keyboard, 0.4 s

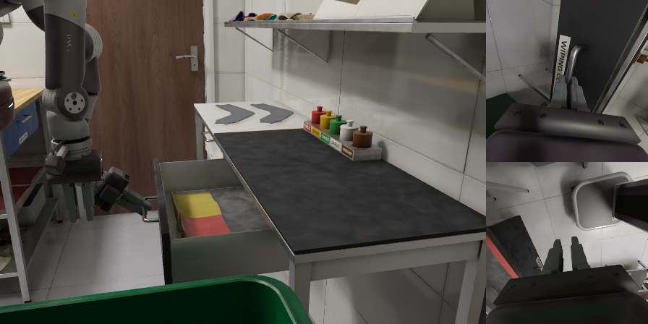R -316 354 759, 1 100 1, -98 1 -22, 20. L -248 443 981, 78 61 17, 59 -80 14, 10. Base. Camera 1208, 0 31 95, 100 0 0

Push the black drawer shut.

L> d47 f1 w10 i1 l5 x10
